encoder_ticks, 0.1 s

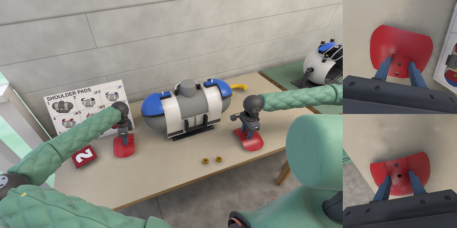R joints 88 61 -94 135 85 -91 -11, 542 -238 52, -1 -7 -100, 100 -8 0, 43. L joints 104 59 -113 107 91 -80 -52, 747 385 50, 0 7 -100, 99 -14 -1, 43. Torso joints 477. Base. Camera 26 316 827, 71 -20 -67, -32 -95 -6
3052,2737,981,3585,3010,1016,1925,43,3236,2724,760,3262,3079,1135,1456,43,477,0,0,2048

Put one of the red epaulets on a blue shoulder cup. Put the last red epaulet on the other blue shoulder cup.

3088,2738,991,3584,3052,999,1920,33,3255,2723,771,3263,3094,1112,1455,34,476,0,0,2048
